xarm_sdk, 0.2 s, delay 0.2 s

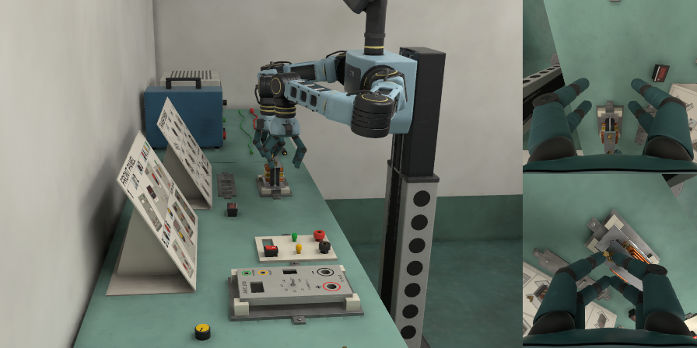R 377 -30 112, 0 0 -100, -68 73 0, 8, tips 19 -13 131, 19 11 130, -19 6 127, -19 -6 128. L 363 234 162, 0 0 -100, 100 -1 0, 55, tips 19 36 131, 19 -35 131, -19 -35 131, -19 36 131. Base. Camera 581 1778 635, -9 -95 -31, -100 10 1
right.set_servo_cartesian([377.4, -30.3, 112.3, -179.8, -0.2, -137.1])
right.set_gripper_position(57)
right.move_thumb(19.0, -12.7, 131.2)
right.move_index(18.6, 11.1, 129.9)
right.move_middle(-18.6, 6.2, 127.4)
right.move_ring(-18.6, -5.5, 127.6)
left.set_servo_cartesian([362.9, 234.5, 161.5, 179.8, -0.1, 89.6])
left.set_gripper_position(421)
left.move_thumb(18.6, 36.0, 130.5)
left.move_index(18.6, -35.4, 130.9)
left.move_middle(-18.6, -35.3, 130.7)
left.move_ring(-18.6, 35.8, 131.0)
base.move(0.0, 0.0, 0.0)

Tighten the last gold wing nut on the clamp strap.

right.set_servo_cartesian([379.1, -30.7, 110.8, -179.6, 0.1, -144.3])
right.set_gripper_position(119)
right.move_thumb(19.3, -12.1, 131.1)
right.move_index(18.6, 20.5, 132.9)
right.move_middle(-18.6, -2.7, 123.2)
right.move_ring(-18.6, 3.3, 123.2)
left.set_servo_cartesian([363.1, 235.0, 161.3, 179.8, 0.0, 89.6])
left.set_gripper_position(426)
left.move_thumb(18.6, 36.2, 130.5)
left.move_index(18.6, -35.8, 131.0)
left.move_middle(-18.6, -35.6, 130.7)
left.move_ring(-18.6, 36.4, 131.0)
base.move(0.1, 0.1, 0.0)
